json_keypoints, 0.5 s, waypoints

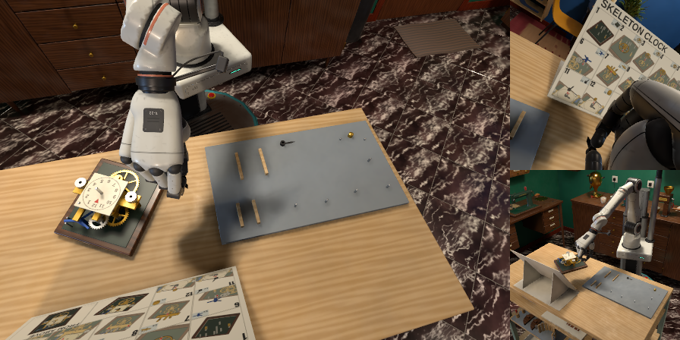R 572 -261 126, 7 -3 -100, 82 -57 8, 0, tips 24 51 155, 26 79 157, 9 64 89, -14 61 80, -31 60 72. Base. Camera 870 -300 661, -38 30 -87, 55 83 5
{"arm": {"points": [563.1, -257.3, 246.0, 563.8, -255.8, 125.6, 580.2, -267.1, 127.2], "thumb": [24.2, 51.4, 154.9], "index": [26.2, 79.2, 156.9], "middle": [9.3, 63.6, 89.4], "ring": [-14.0, 61.2, 79.7], "little": [-31.1, 59.8, 72.3]}, "base": [0.0, 0.0, 0.000]}

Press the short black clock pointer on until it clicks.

{"arm": {"points": [545.8, -292.9, 256.1, 545.4, -292.9, 135.7, 552.5, -311.6, 137.3], "thumb": [24.4, 57.3, 151.9], "index": [27.2, 73.3, 154.0], "middle": [9.2, 64.0, 90.2], "ring": [-14.2, 61.6, 79.7], "little": [-30.6, 59.8, 72.2]}}
